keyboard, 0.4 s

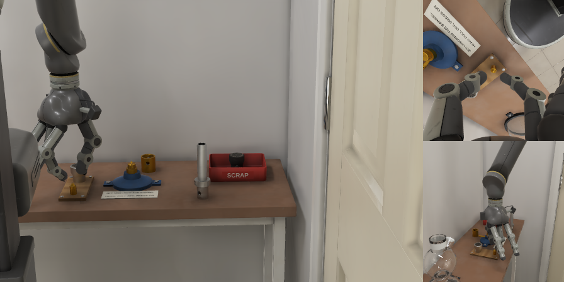R -303 503 1391, 0 100 0, -70 0 -71, 25, tips 0 -25 175, 30 125 157, 0 23 178, -30 125 157. Camera 570, 0 31 95, 100 1 0

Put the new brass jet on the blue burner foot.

> f30 s1 x4 thumb 0 3 0 middle 0 -4 0
